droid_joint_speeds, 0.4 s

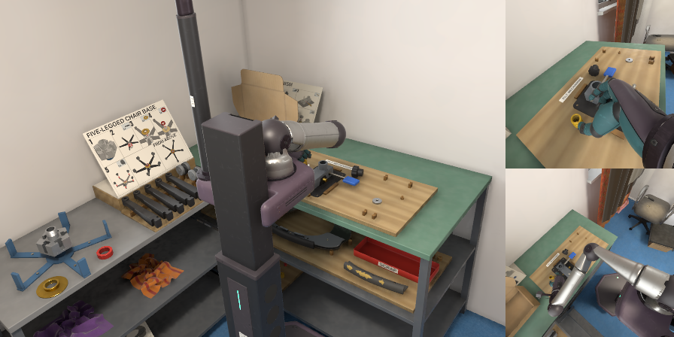R joints 0 111 75 87 26 -110 4, 554 256 892, 68 13 -72, 19 -98 0, 35, tips 15 12 124, 15 81 125, 6 44 74, -10 40 66, -22 39 59. Torso joints 831. Base. Camera -884 -801 1853, 63 60 -49, 64 -76 -9

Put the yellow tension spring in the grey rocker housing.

[-0.12, 0.07, 0.07, -0.17, -0.01, -0.04, 0.06, 0.63, 0.000, 0.000, 0.000, 0.000, 0.000, 0.000, 0.000, 0.000, 0.000, 0.000, 0.000, 0.000, 0.000, 0.000, 0.000, -0.003, 0.000, 0.000, 0.000]
